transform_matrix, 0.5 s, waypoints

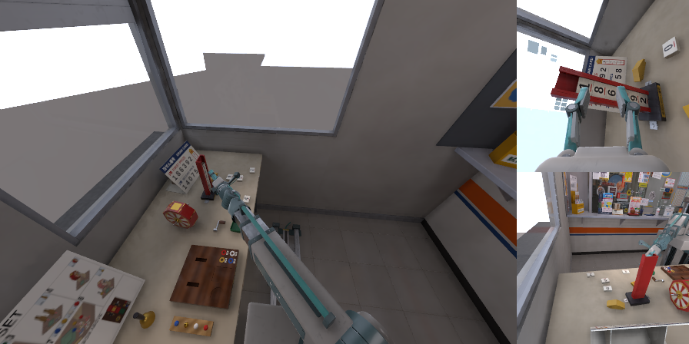R 671 482 959, 79 59 -18, 12 -42 -90, 45. Camera 38 179 1597, 73 8 -68, 11 -99 0
matrix: 0.605 0.118 0.787 0.671 -0.687 -0.423 0.591 0.482 0.403 -0.898 -0.175 0.959; gripper: 0.045

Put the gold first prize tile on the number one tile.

matrix: 0.599 0.083 0.797 0.665 -0.351 -0.867 0.354 0.460 0.720 -0.492 -0.490 0.898; gripper: 0.049
